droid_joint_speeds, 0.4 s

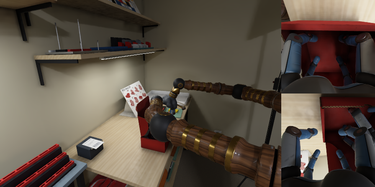R joints 56 83 -81 95 81 -74 -21, 817 -299 928, 36 23 -90, 43 82 38, 98, tips 0 -58 179, 57 0 179, -1 60 180, -57 0 179. L joints -3 89 -97 57 93 -83 -60, 769 -161 821, 0 0 -100, 50 86 -1, 96, tips 0 58 178, 57 0 179, 0 -58 179, -57 0 178. Torso joints 193. Base. Camera 270 629 1439, 60 -75 -29, -79 -61 -4

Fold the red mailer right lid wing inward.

[0.36, -0.06, 0.10, 0.31, 0.21, -0.06, -0.08, 0.50, 0.000, 0.000, 0.000, 0.000, 0.000, 0.000, 0.006, -0.008, -0.003, 0.000, 0.000, 0.000, 0.00, 0.00, 0.00, -0.01, 0.00, 0.00, -0.01, 0.52, 0.000, 0.000, 0.000, 0.000, 0.000, 0.000, 0.000, 0.000, 0.000, 0.000, 0.000, 0.000, 0.000, 0.000, 0.000, 0.000]
